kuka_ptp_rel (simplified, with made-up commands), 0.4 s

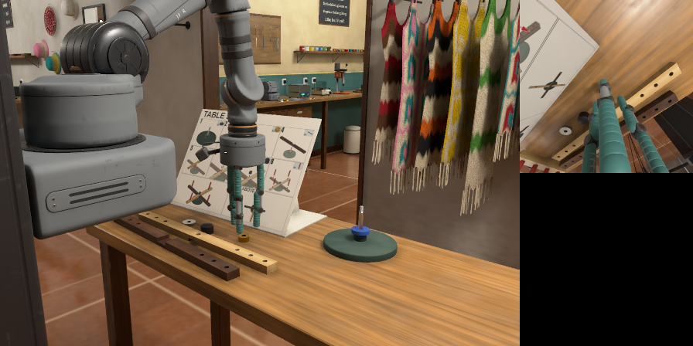R joints -50 46 50 120 -2 12 0, 477 142 48, 0 0 -100, 0 -100 0, 46. Torso joints 890. Base. Camera -197 -560 400, 70 67 -24, 69 -72 -1

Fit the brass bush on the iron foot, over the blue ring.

PTP_REL {A1 -0.11, A2 -0.32, A3 5.00, A4 -2.45, A5 1.07, A6 -3.01, A7 0.87}
